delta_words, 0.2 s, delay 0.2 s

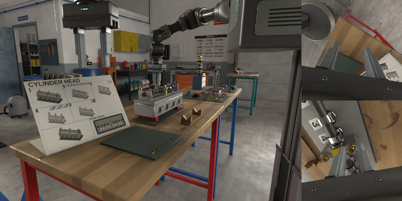R 37 155 1229, 0 100 0, -77 0 64, 22. L -129 8 453, 0 100 -1, -97 0 23, 48. Base. Camera 343, 0 21 98, 100 0 0

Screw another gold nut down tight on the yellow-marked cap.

R right 0 ccw 15 L right 0 B500500500
